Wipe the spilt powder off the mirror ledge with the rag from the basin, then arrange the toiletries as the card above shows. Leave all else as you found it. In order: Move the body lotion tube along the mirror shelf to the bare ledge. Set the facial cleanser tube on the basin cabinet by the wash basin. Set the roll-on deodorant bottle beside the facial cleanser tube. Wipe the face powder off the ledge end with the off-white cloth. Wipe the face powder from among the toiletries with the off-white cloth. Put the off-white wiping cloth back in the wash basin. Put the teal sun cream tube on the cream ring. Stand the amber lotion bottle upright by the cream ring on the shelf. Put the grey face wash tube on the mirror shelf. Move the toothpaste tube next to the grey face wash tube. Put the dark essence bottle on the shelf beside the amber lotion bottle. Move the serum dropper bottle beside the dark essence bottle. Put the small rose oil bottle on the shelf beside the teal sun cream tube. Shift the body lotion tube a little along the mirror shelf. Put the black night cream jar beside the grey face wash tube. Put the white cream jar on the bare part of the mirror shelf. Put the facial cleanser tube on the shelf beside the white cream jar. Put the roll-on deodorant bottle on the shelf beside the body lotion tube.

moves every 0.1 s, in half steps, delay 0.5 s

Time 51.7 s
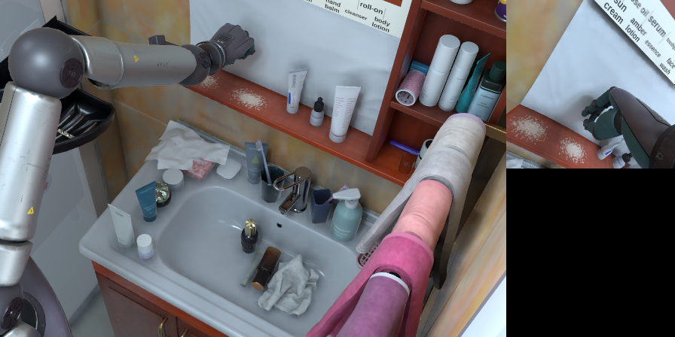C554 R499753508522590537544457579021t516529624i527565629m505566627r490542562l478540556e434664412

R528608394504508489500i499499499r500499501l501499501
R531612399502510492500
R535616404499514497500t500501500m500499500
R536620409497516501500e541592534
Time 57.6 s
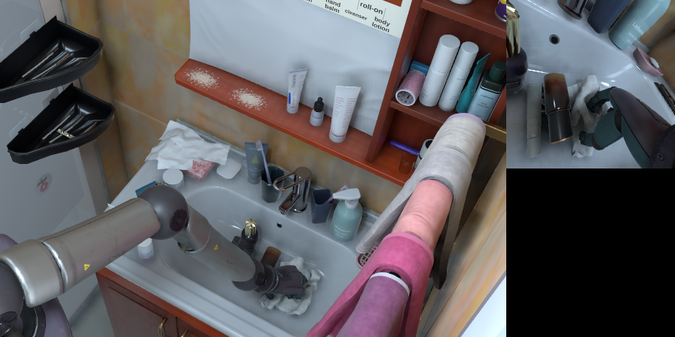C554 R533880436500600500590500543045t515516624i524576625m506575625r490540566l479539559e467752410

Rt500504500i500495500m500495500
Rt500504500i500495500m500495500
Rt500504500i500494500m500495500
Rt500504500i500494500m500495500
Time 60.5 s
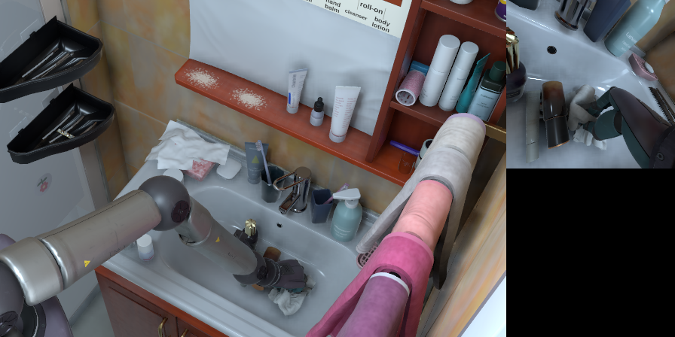C554 R535873438500600500590500543000t514536624i524548625m506551626r491541557l479541552e469744412

R510428516
R505452510
hold
hold
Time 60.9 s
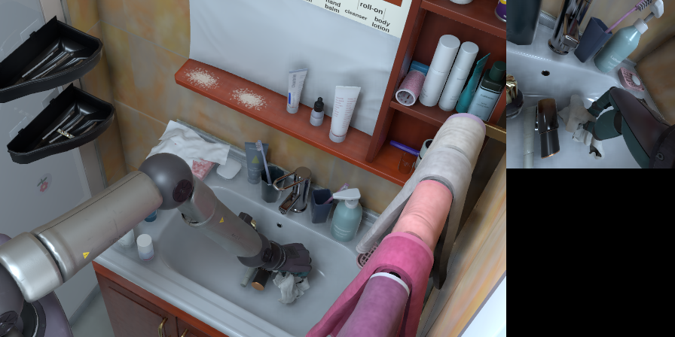C554 R537859442500600500590500543000t514536624i524548625m506551626r490542556l478542551e470731414

R501496498
hold
hold
hold
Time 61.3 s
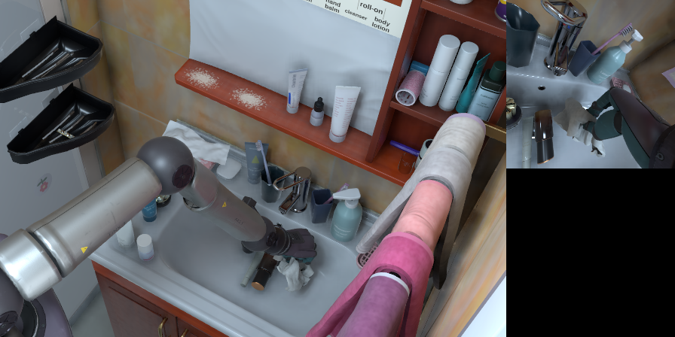C554 R538850444500600500590500543000t514536624i524548625m506551626r490543556l478542551e470723414

hold
hold
hold
hold
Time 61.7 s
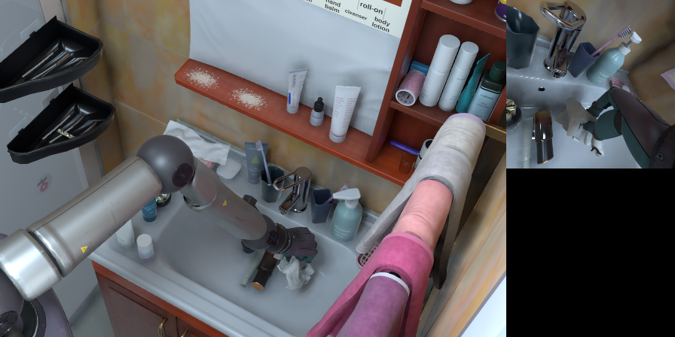C554 R538849444500600500590500543000t514536624i524548625m506551626r490543556l478542551e471722414

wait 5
R494474504501496504500
R490448511501492509500
R483416520503488511500
R472398527501484511500
R466386533501482509500
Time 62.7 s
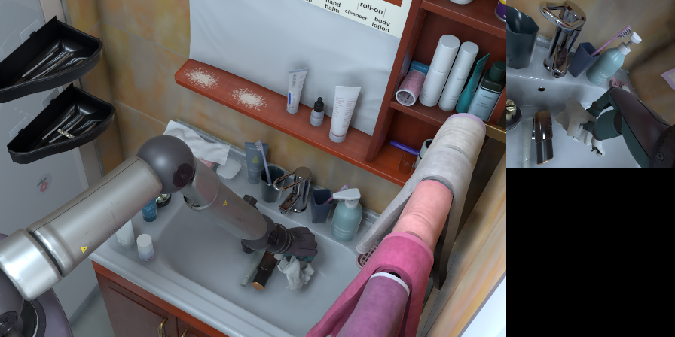C554 R538849444500600500590500543000t514536624i524548625m506551626r490543556l478542551e471722414

R460382538500480506500
R458380539498480506500
R456380538499480504500
R454380538499480502500
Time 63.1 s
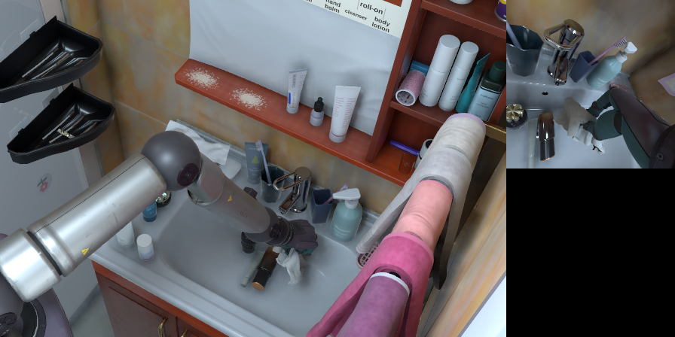C554 R536840447495600500588504548000t514536625i524548625m506551626r490543556l478542551e474711409

R454382538499482502500
R452382539500482500500
R449380540499482497500
R447376542499480496500
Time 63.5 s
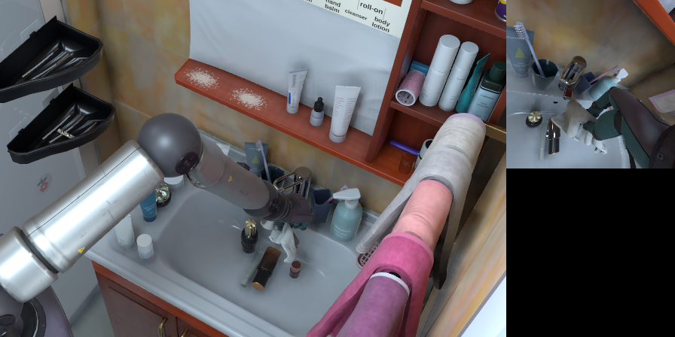C554 R530821453493600499582506557000t514536625i524548625m506551626r490543556l478542551e474694404

R443374545502480494500e460420468
R443372547504480495500e459424464
R440372548504480493500e457428465
R439374552507480492500
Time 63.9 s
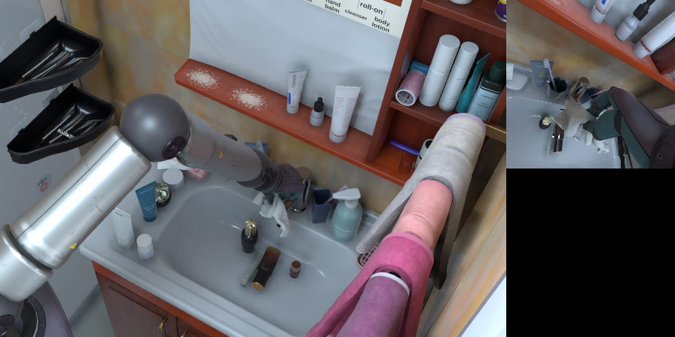C554 R522803459493600498576506564000t514536625i524548625m506551626r490543556l478542551e469680400

R438376556508480490500
R438380562512480489500
R440384569514482488500
R444392574518484485500
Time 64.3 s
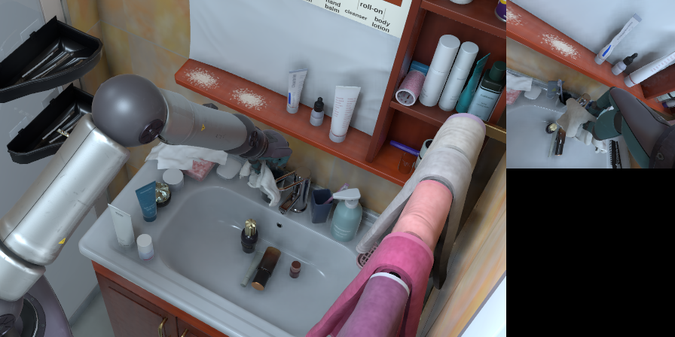C554 R514783467497600499569503572000t515536625i524548625m506551626r490543556l478542551e461667396

R448404582522486484500
R458418590525486483500
R466434598529488482500
R480454607531488481500
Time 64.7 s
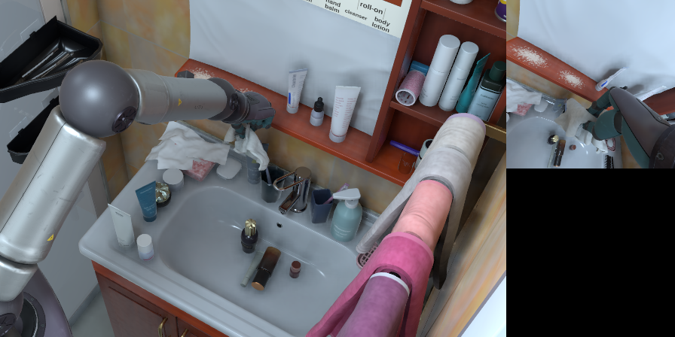C554 R504765477502600504561495579000t515536625i524548625m506551626r490543556l478542551e453658392

R489474610534490479500
R502492597531492481500
R510502579525492483500
R510504547516494488500
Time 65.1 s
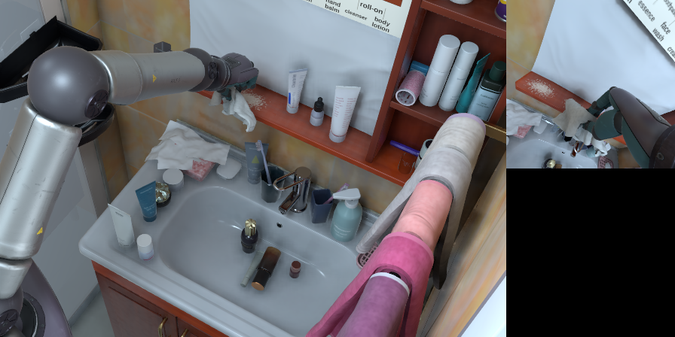C554 R498751491511598517554480582000t515536624i524548625m506551626r490543556l478542551e445655395

R507502523
hold
hold
hold
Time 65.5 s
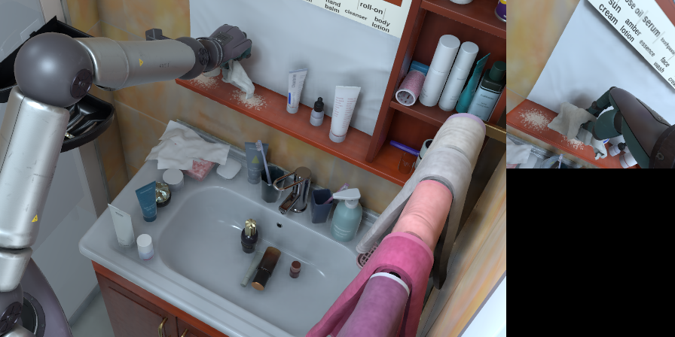C554 R497748508519593533547462580000t515536624i524548625m506551626r490543556l478542551e438660406

hold
hold
hold
R500498494
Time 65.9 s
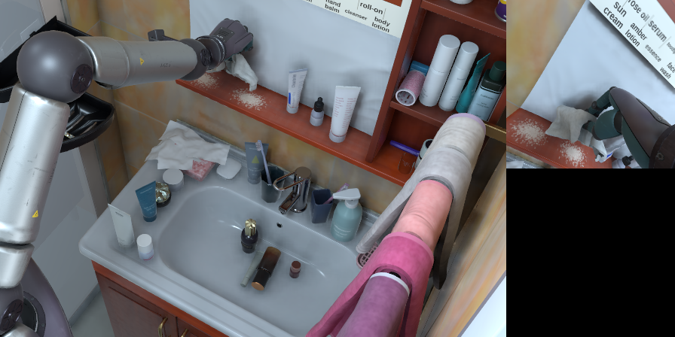C554 R498749511520591537544458579000t515536624i524548625m506551626r490543556l478542551e438662409

hold
R502498494
hold
hold
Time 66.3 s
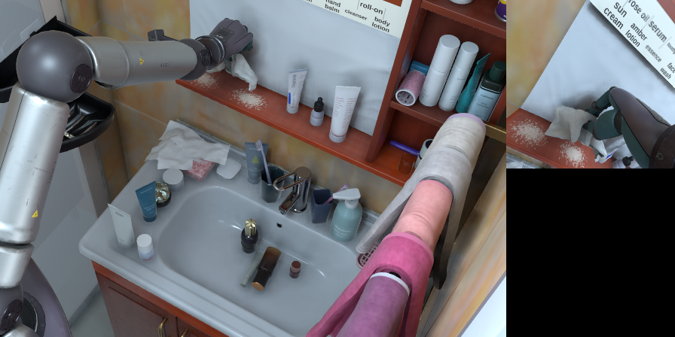C554 R498749511521591537544458579000t515536624i524548625m506551626r490543556l478542551e438662409

R499498496
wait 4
R502502494500510500500
R507506492500520500500
R510510489500528500500
R513510487500534500500
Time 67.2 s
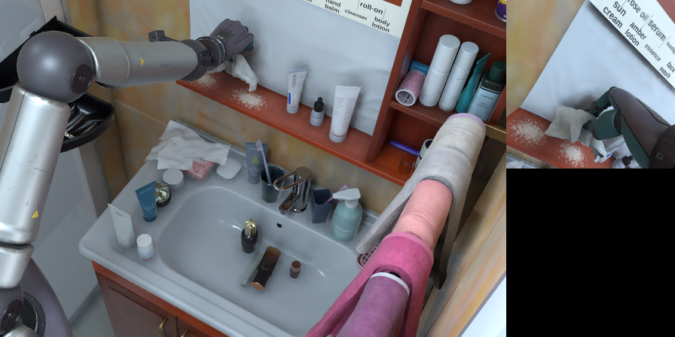C554 R498749511521591537544458579000t515536624i524548625m506551626r490543556l478542551e438662409

R515510486500538500500
R515508486501538498500
R514508488501538498500
R514510488501538498500
R516512488501538498500
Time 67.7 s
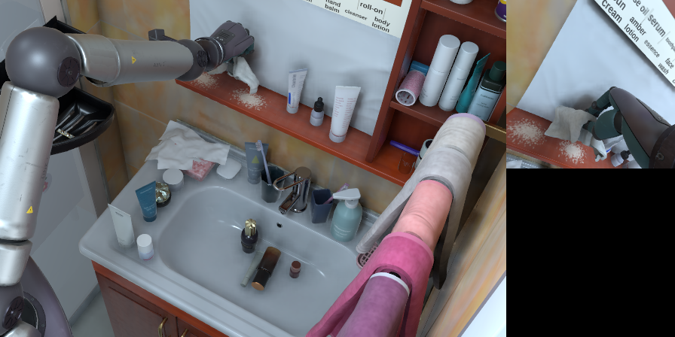C554 R500750510524591534552458574000t515536624i524548625m506551626r490543556l478542551e428665415

R519520487501538498500
R526530485501538498500
R533542483501536498500
R540552481501534498500
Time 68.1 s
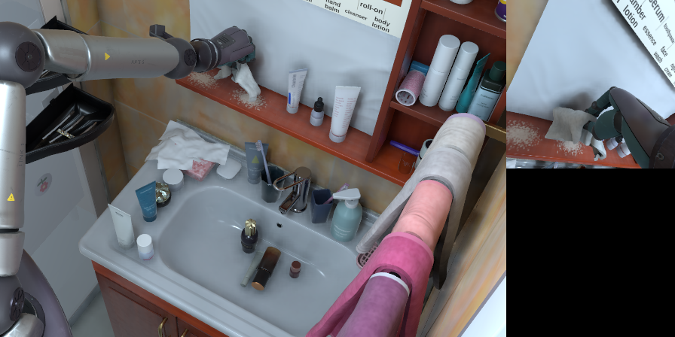C554 R502753508530591529566459562000t515536624i524548625m506551626r490543556l478542551e413673424

R542558480501532498500
R540562481500530500500
R535564482500524500500
R528564486500516500500
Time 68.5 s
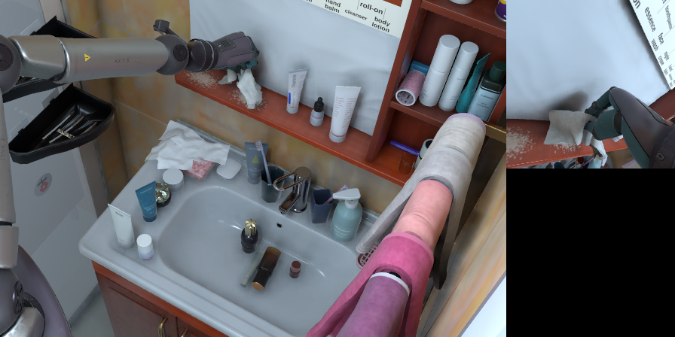C554 R506756506535591522577458547000t514536624i524548625m506551626r490543556l478542551e403687431

R518558491
R498544499501496498500
R480528508500486500500
R463514517500478500500
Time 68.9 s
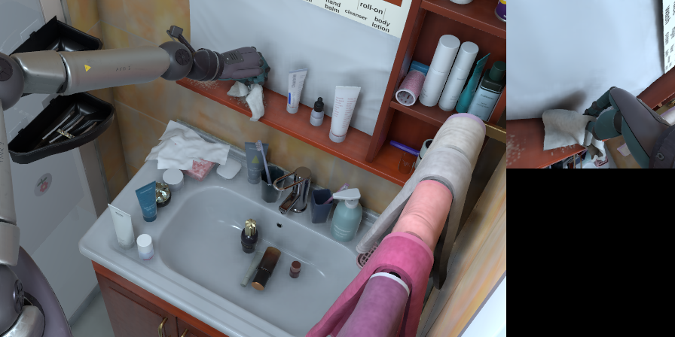C554 R513765504539591516584458534000t514536624i524548625m506551626r490543556l478542551e402703436

R453510523500474500500
R450510524500472500500
R450510526500470500500
R453510523499470502500
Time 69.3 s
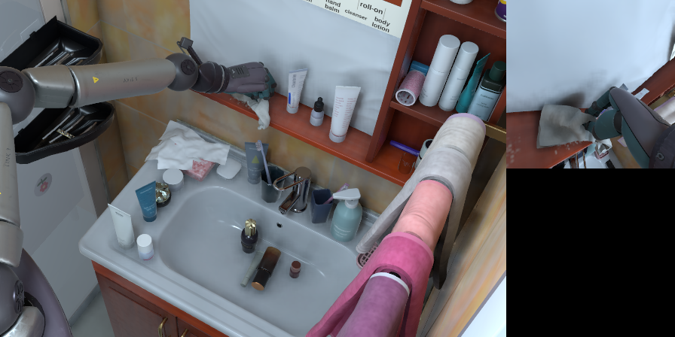C554 R515774503540591514585458530000t514537624i524548625m506551626r490543556l478542551e403709437

R455510521499470502500
R458508518499468502500
R460508519499468502500
R461510517500468500500
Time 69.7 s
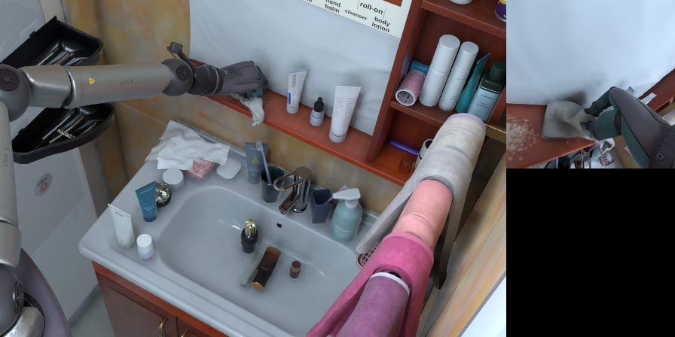C554 R509774507538590520580457541000t514537624i524548625m506551626r490543556l478542551e402704436

R461510517500468500500
R461508517500466500500
R461508517501466503500t507543475
R463508517501466503500
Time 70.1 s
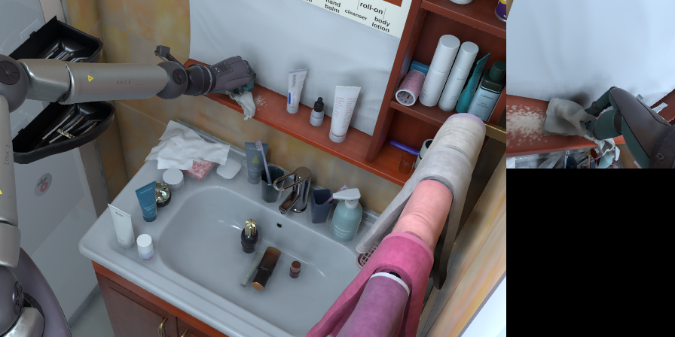C554 R503774510534591525573458554000t514537624i524548625m506551626r490543556l478542551e405696434

R462508519501466503500
R458508520499468502500
R453508523500470500500
R440508529500478500500
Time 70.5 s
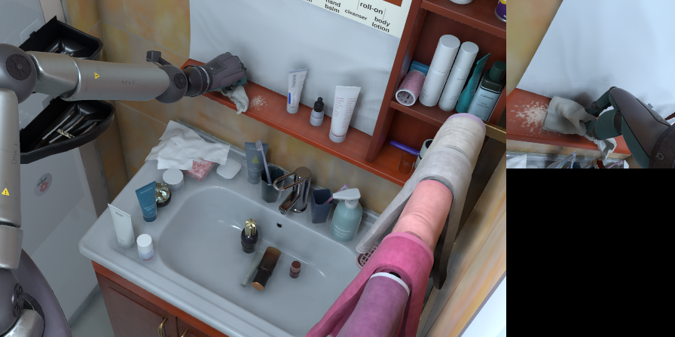C554 R497774513530590530563457565000t514537624i524548625m506551626r490543556l478542551e411689432

R428508535500486500500
R417508540
R414508544
R414508544
